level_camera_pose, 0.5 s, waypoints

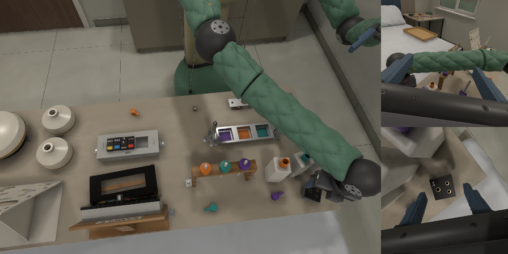R 413 760 189, 4 99 11, 92 1 -39, 68. L 426 407 391, -78 18 -60, -60 5 79, 110. Camera 835, 0 88 48, 100 0 0
R603690297504599511592501461068 L606602348422518440440505579110

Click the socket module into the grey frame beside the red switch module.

R602699297505599511592500462068 L606602348422518440439505579110
